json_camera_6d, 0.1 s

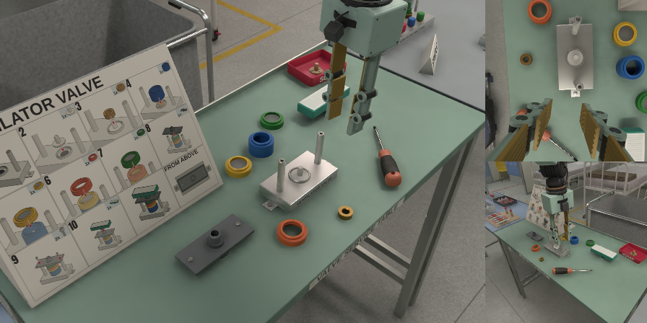R 198 -92 1007, -1 75 67, -58 -55 61, 48. Camera 736, 0 -75 -66
{"arm": {"position": [0.198, -0.092, 1.007], "rotation": [-0.818, 0.379, -0.433, -0.575, -0.547, 0.608], "gripper": 0.048}}

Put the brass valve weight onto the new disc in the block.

{"arm": {"position": [0.197, -0.051, 0.972], "rotation": [-0.817, 0.378, -0.435, -0.576, -0.535, 0.618], "gripper": 0.048}}
